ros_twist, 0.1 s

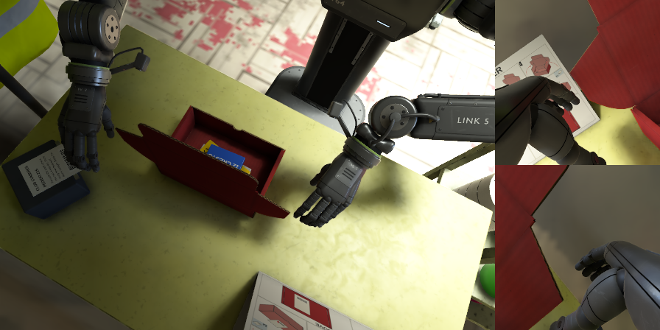R 706 -270 181, 31 15 -94, 87 37 34, 69, tips 12 -1 105, 18 80 105, 3 80 105, -10 80 102, -23 78 90. L 578 92 150, 30 -19 -94, -96 -4 -29, 72, tips 13 3 105, 18 -81 106, 4 -82 105, -10 -82 102, -23 -81 89. Base. Camera 786 29 730, -33 -11 -94, -51 86 8

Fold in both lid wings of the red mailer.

right_twist: {linear: {x: 0.000, y: 0.000, z: 0.000}, angular: {x: 0.00, y: 0.00, z: 0.00}}
right_gripper: {position: 0.069}
right_thumb: {thumb_x: 0.000, thumb_y: 0.000, thumb_z: 0.000}
right_index: {index_x: 0.000, index_y: 0.000, index_z: 0.000}
right_middle: {middle_x: 0.000, middle_y: 0.000, middle_z: 0.000}
right_ring: {ring_x: 0.000, ring_y: 0.000, ring_z: 0.000}
right_little: {little_x: 0.000, little_y: 0.000, little_z: 0.000}
left_twist: {linear: {x: 0.202, y: -0.025, z: 0.063}, angular: {x: 0.32, y: -0.10, z: -0.45}}
left_gripper: {position: 0.072}
left_thumb: {thumb_x: 0.000, thumb_y: 0.000, thumb_z: 0.000}
left_index: {index_x: 0.000, index_y: 0.000, index_z: 0.000}
left_middle: {middle_x: 0.000, middle_y: 0.000, middle_z: 0.000}
left_ring: {ring_x: 0.000, ring_y: 0.000, ring_z: 0.000}
left_little: {little_x: 0.000, little_y: 0.000, little_z: 0.000}
cmd_vel: {linear: {x: 0.000, y: 0.000}, angular: {z: 0.00}}
